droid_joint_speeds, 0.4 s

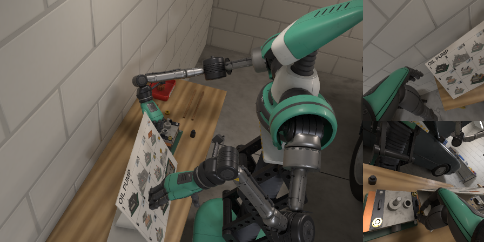R joints 61 12 -54 50 87 -99 -102, 488 -48 100, -2 3 -100, -68 73 4, 1, tips 15 36 124, 16 59 125, 7 45 63, -10 42 56, -22 42 51. L joints 2 57 41 118 66 -101 4, 373 465 342, 0 0 -100, -100 0 0, 96, tips 15 12 123, 21 -106 124, 4 -106 125, -13 -107 122, -28 -104 102. Torso joints 370. Base. Camera 390 1023 1132, 0 -74 -67, -99 -9 11

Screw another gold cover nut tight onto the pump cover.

[-0.10, 0.10, 0.03, 0.16, 0.00, 0.18, 0.25, 1.00, 0.003, 0.003, -0.001, 0.000, -0.005, -0.002, 0.000, 0.000, 0.000, 0.000, 0.000, 0.000, 0.000, 0.000, 0.000, 0.00, 0.00, 0.00, 0.00, 0.00, 0.00, 0.00, 0.00, 0.000, 0.000, 0.000, 0.000, 0.000, 0.000, 0.000, 0.000, 0.000, 0.000, 0.000, 0.000, 0.000, 0.000, 0.000, -0.001, 0.000, 0.000, 0.000]
